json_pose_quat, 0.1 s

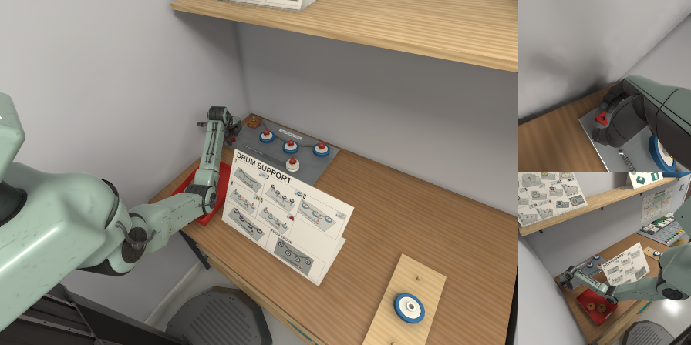R 721 366 27, 0 0 -100, 87 49 0, 47, tips 20 21 149, 31 86 150, 8 87 150, -13 48 79. Base. Camera 123 -403 855, 45 47 -76, 62 -77 -10
{"arm": {"position": [0.721, 0.366, 0.027], "rotation": [0.001, -0.506, -0.863, -0.001], "gripper": 0.047, "thumb": [0.020, 0.021, 0.149], "index": [0.031, 0.086, 0.150], "middle": [0.008, 0.087, 0.150], "ring": [-0.013, 0.048, 0.079]}, "base": [0.000, 0.000, 0.000]}

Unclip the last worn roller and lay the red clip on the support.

{"arm": {"gripper": 0.040, "thumb": [0.020, 0.028, 0.149], "index": [0.031, 0.084, 0.150], "middle": [0.008, 0.087, 0.149]}}
